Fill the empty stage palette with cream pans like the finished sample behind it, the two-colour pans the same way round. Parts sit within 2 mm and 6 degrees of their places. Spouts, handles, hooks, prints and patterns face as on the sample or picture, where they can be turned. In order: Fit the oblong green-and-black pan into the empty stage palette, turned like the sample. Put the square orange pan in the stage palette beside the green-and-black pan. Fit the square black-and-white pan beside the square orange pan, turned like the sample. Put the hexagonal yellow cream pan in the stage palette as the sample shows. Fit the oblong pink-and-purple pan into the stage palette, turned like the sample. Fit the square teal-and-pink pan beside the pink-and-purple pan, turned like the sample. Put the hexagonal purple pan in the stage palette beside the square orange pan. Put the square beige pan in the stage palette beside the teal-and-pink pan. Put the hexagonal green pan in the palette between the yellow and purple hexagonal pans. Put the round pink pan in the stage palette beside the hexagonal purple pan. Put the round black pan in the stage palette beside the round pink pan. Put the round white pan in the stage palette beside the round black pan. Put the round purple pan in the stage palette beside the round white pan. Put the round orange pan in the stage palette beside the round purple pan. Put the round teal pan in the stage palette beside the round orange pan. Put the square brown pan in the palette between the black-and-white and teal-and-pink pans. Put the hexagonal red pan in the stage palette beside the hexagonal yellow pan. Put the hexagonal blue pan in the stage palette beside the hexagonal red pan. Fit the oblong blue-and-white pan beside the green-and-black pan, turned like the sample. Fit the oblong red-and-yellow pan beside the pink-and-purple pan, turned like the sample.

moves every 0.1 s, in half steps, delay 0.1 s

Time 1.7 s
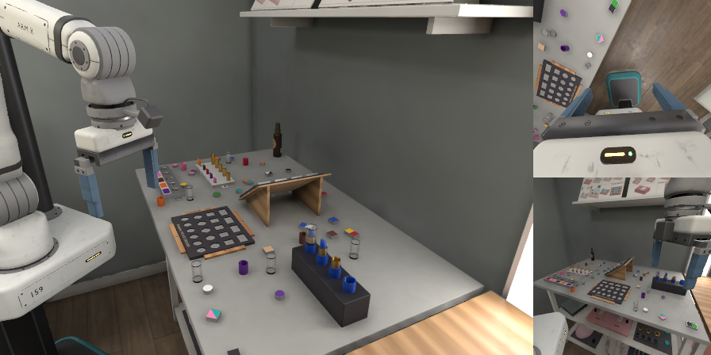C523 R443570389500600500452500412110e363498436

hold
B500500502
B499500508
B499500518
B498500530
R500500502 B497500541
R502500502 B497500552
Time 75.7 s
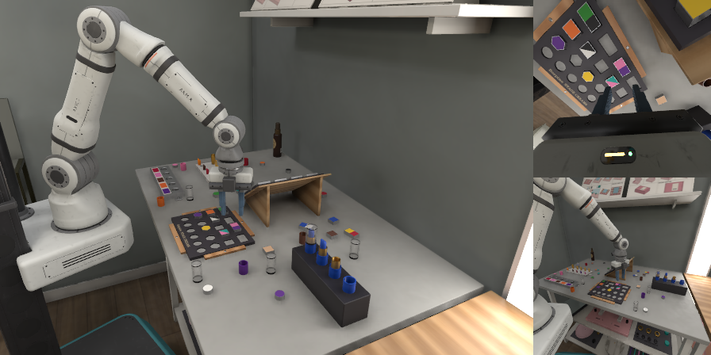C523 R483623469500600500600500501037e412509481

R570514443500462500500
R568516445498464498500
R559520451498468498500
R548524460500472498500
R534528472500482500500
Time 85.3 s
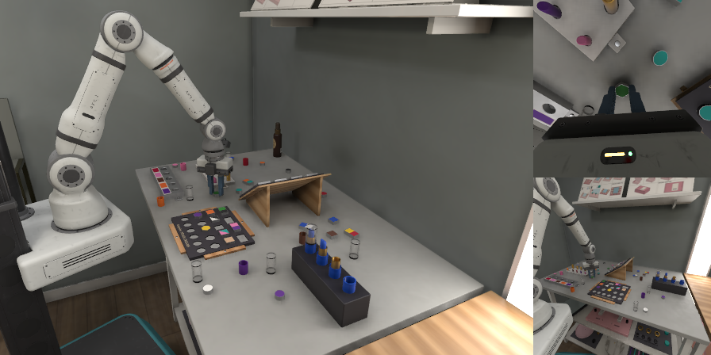C523 R460637534501600500596499471023e406507509

R495450459500508500500
R493450434500512500500
R491452414500516502500
R489464400500520502500
R488478393498520500500
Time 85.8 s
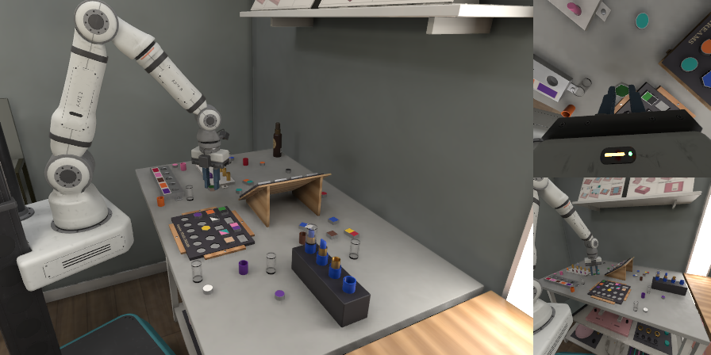C523 R458625516500600501592500460023e394501497

R486496391498520500500
R488508393498520500500
R490524408498518500500
R492536424498514500500
R495542447498510500500
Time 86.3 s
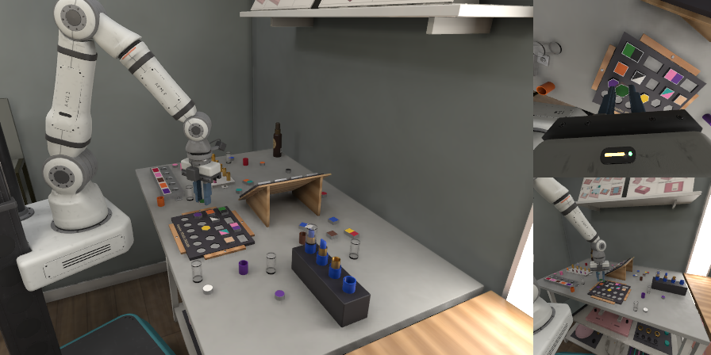C523 R455628491501600501584500445023e393500490

R496542467498506500500
R498532486
R501522496500502500500
hold
R500504500
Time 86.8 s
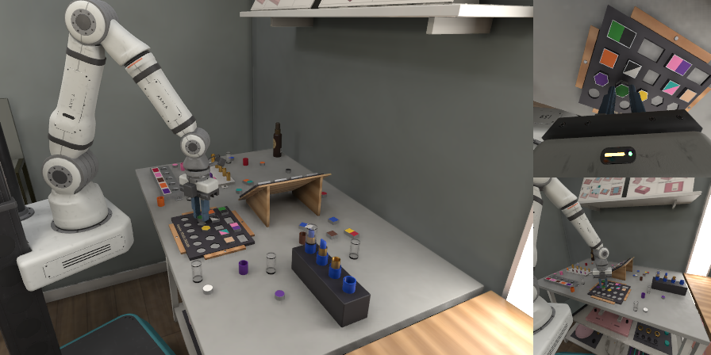C523 R455636486501600500582499442023e399502488

hold
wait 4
R500504498
R498506498
R498510498
R500510500
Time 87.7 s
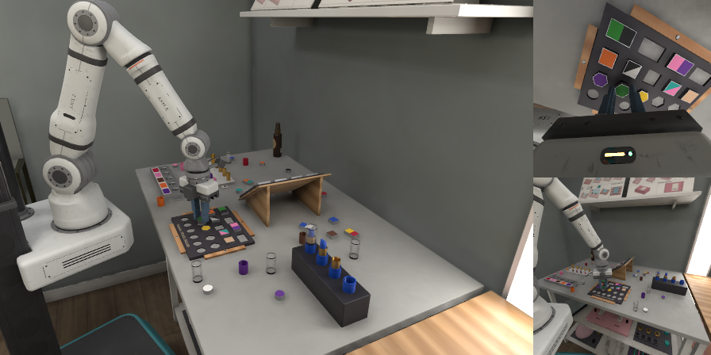C523 R455637486501600500582499442023e400503488

R500510500
R500506500
R500504500
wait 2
R500500500500500500510
R500500500500500500506
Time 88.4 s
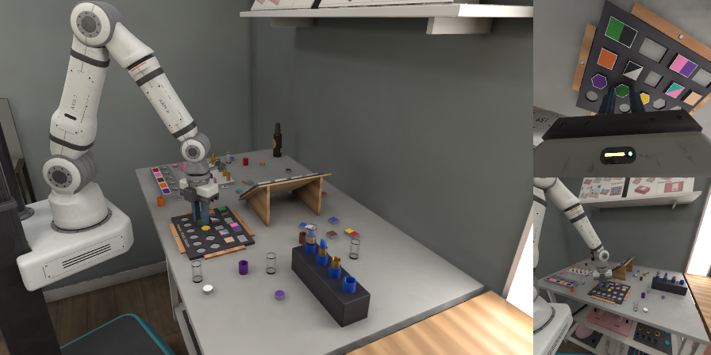C523 R455639486501600500582499442023e402503488

hold
hold
hold
hold
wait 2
R500484502
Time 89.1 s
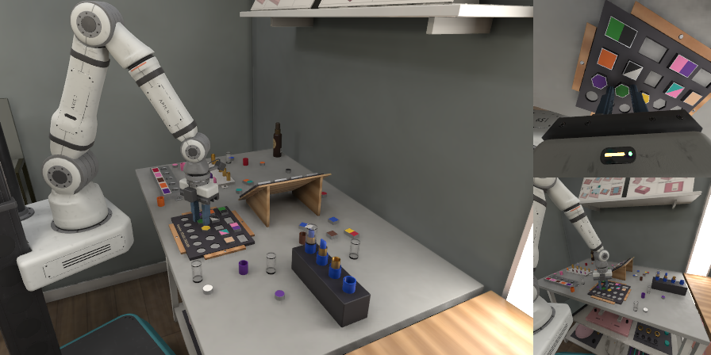C523 R455639486501600500582499442029e402503488

R497468508500502500507
R488458527500504500500
R482456546498508502500
R472458571498514502500
R464462588498518502500
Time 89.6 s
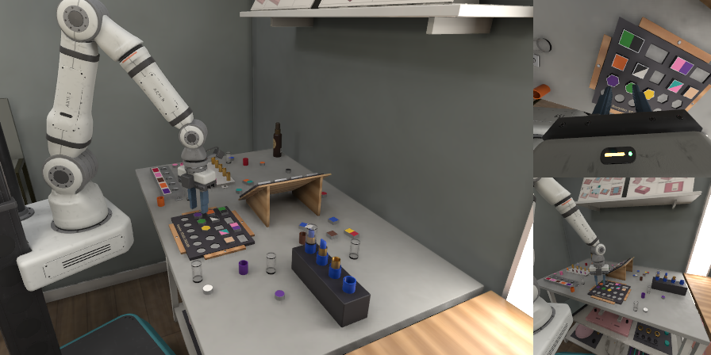C523 R451629495500600499578499438036e390500491

R460468600497520504500
R460474604497520504500
R460478606499520504500
R458480605499520504500
R458484605499520504500
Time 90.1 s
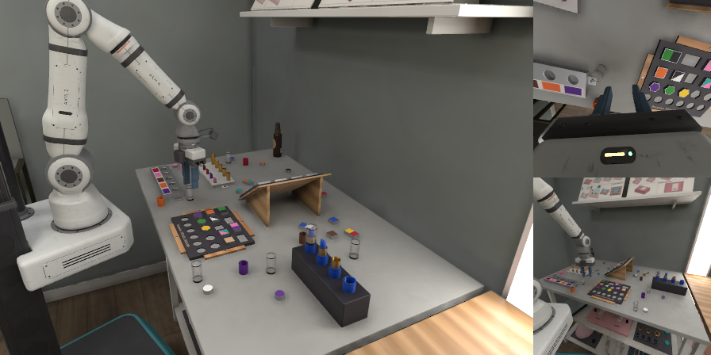C523 R441622522497600496566499425036e382498497

R459488608499520504500
R459490608499522504500
R457492607499522504500
R458496605500520502500
R458498605499520504500
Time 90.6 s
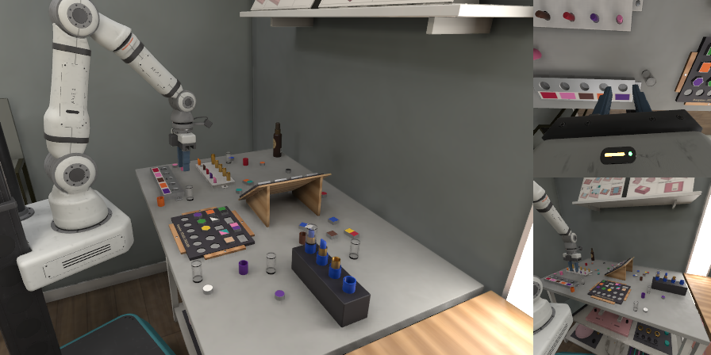C523 R430619550494600496550499414036e382499505

R459502608501520504500
R459504608501522504500
R457508607499522504500
R459510608499520504500
R459516608501520504500
